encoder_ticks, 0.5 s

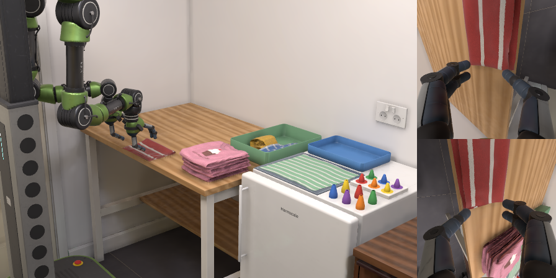R joints -23 -14 109 0 -96 14, 427 -99 82, 61 9 -79, 78 11 61, 56, tips 0 -37 145, 12 36 147, -12 36 147. L joints -26 -13 107 1 -96 17, 428 81 82, 60 -9 -79, -78 12 -61, 56, tips 0 37 146, 12 -36 146, -12 -36 146. Torso joints 746. Base. Camera -856 -2229 956, 57 75 -33, 80 -61 0
1792,1884,3282,2054,955,2210,56,0,-37,145,12,36,147,-12,36,147,1758,1899,3269,2057,951,2243,56,0,37,146,12,-36,146,-12,-36,146,746,0,0,2048

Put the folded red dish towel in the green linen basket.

1810,1885,3171,2054,1045,2129,56,0,-37,145,12,36,147,-12,36,147,1764,1891,3166,2057,1046,2177,56,0,37,145,12,-37,146,-12,-37,147,746,0,0,2048
